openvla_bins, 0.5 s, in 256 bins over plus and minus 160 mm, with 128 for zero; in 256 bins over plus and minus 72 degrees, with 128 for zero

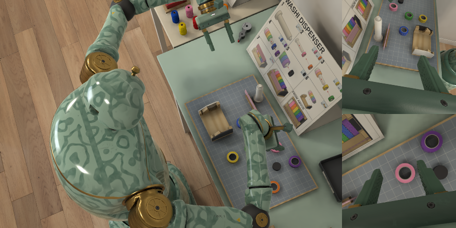R 376 88 1436, 58 27 77, 12 90 -41, 58. L 182 -251 1466, 37 91 17, -92 39 -4, 66. Base. Camera 1469, -13 -40 -91

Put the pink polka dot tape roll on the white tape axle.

129 132 137 128 128 128 134 129 132 137 128 128 128 153 128 128 128
